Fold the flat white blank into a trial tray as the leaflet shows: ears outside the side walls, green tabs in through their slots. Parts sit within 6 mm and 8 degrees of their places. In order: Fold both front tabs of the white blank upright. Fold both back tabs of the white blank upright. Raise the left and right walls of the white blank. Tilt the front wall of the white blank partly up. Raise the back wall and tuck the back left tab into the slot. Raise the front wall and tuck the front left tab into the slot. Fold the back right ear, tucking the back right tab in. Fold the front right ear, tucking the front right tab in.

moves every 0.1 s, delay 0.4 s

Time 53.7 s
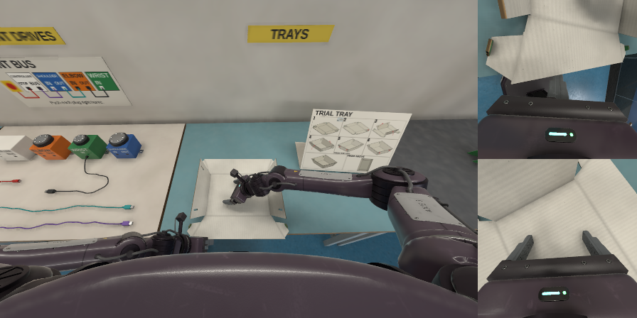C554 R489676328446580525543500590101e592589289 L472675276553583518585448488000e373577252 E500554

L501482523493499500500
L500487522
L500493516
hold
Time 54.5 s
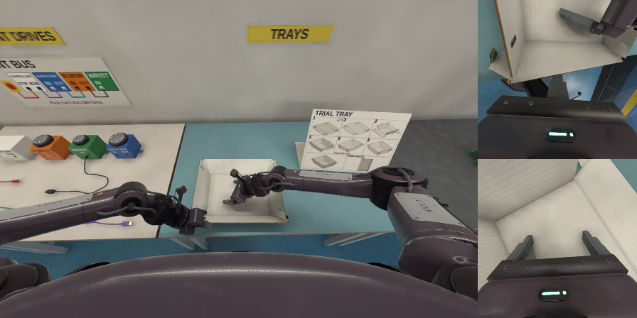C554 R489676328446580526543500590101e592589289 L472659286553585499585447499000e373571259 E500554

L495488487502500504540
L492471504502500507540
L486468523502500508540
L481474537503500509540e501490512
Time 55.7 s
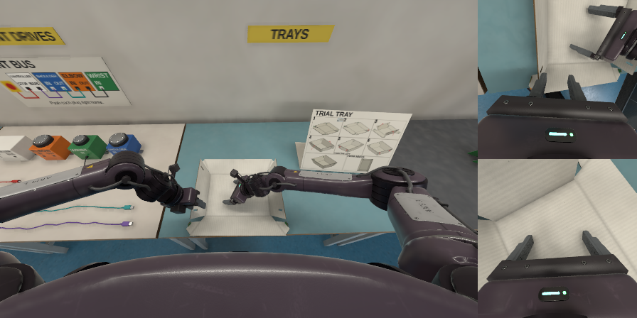C554 R489676328446580525543500590101e592589288 L461649304532594508595468495042e374567264 E500554

L496502553504500509500
L497502553503500509500
L499504553503500508500
L501505554504500508500
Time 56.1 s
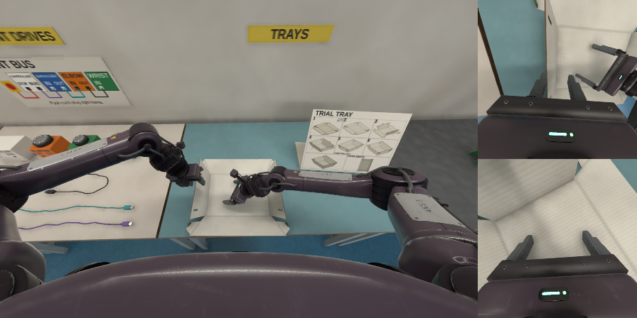C555 R489676327446580525543500590101e592589288 L457648327520597512598481494042e382569278 E500554

L504508552503500507500
L507511551502500504500
L511516549501500502500
L515522545
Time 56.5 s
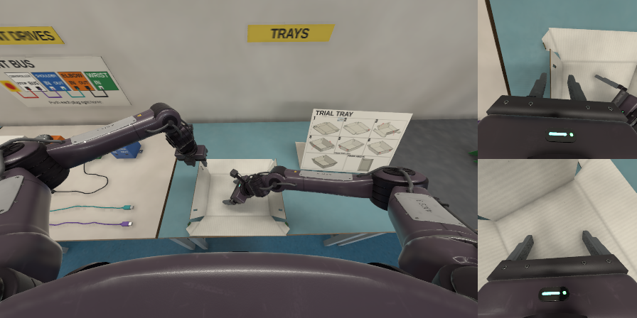C555 R489676327446580525543500590101e592589288 L456649351507598516600494493042e395569292 E500554

L520530535
L522536525
L520533513
L514526504
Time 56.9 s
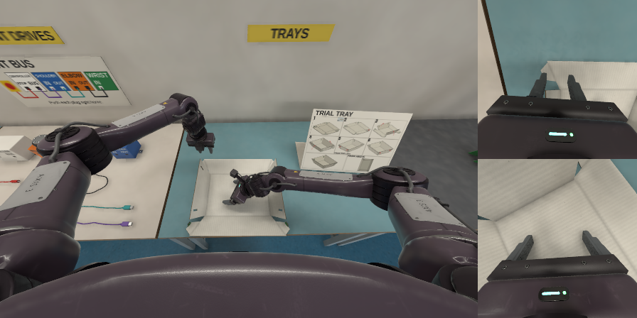C555 R489676327446580525543500590101e592589288 L461655373501598518600500492042e413569303 E500554

L506514500
L501505499501500500500
hold
hold
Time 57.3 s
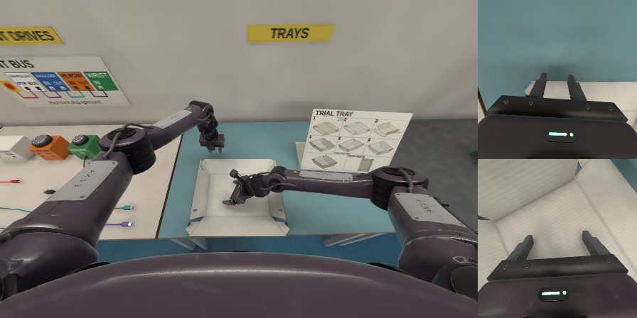C555 R488676327446580526543500590101e592589288 L469668382501598518600500492042e436574307 E500554

hold
hold
L498501500
L498502500
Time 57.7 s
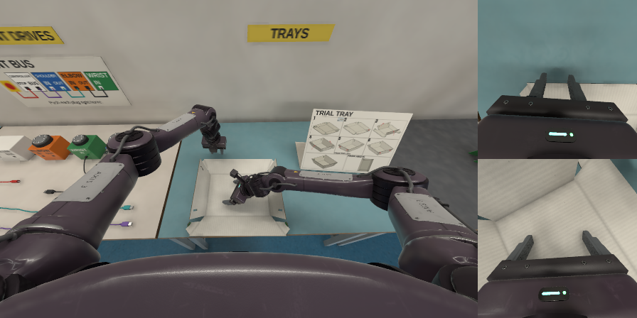C555 R489676327446580526543500590101e592589288 L471671382501598519600500492042e439576307 E500554

hold
L499500499
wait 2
L498512498498500500500
L497523495496500500500
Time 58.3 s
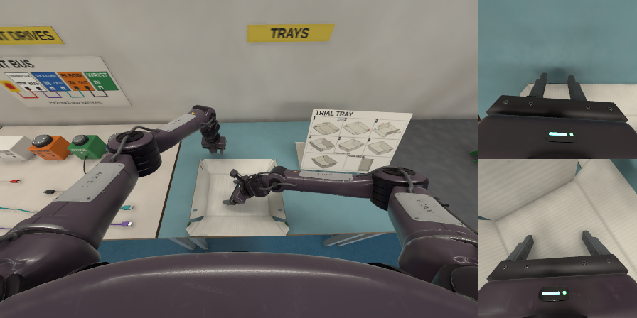C555 R489676327446580526543500590101e592589288 L470671382501598519600500492042e439576307 E500554

L498523492495500500500
L498511494496500500500
L499505490497500500500e505500499
L499504485496500500500e476498502
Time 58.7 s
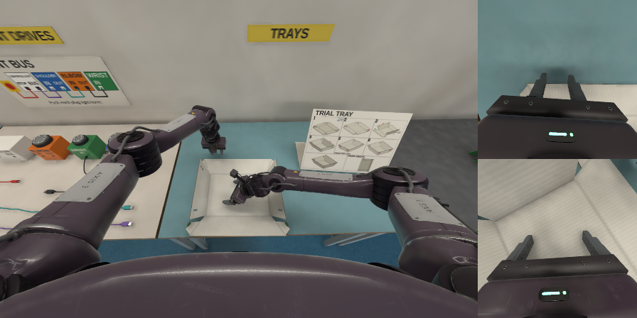C555 R489676327446580526543500590101e592589288 L470673382501598518600500492042e441577307 E500554

R503518498 L498503487497500498500e475500503
L499502489498501496500e480502501
R504517498 L499501489497502490500e477503499
L499499489496502485500
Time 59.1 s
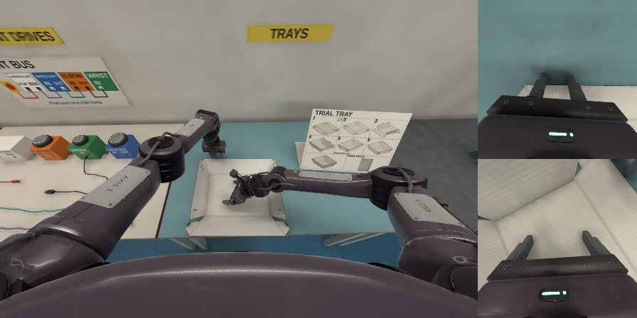C555 R488676327446580526543500590101e591589288 L469678380501599513600500492042e452579305 E500554

R503516498 L498499488497497488500
L497499488497492494500
L498493487496494502500
L500486487495498509500
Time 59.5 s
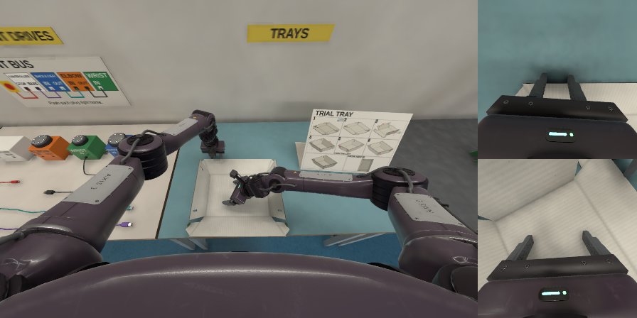C555 R488676326446580526543500590101e592589287 L469677378508599512599493492042e441578306 E500554

L502482485495500511500
L502480483495500509500
L502480479495501507500
L502482477495502505500
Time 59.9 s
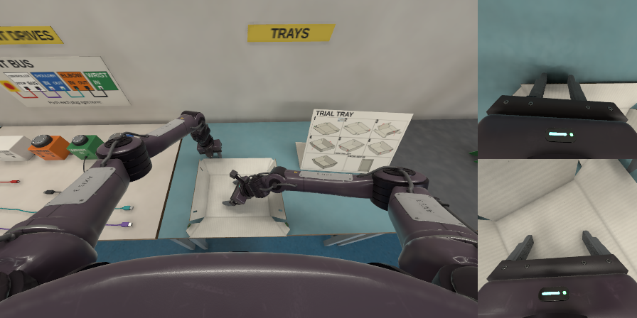C555 R489676326446581525542500591101e593589287 L469674377514598512599486501042e434577305 E500554

L501486476e490491502
L501490478496501501500e490493500
L501495483
L501501491
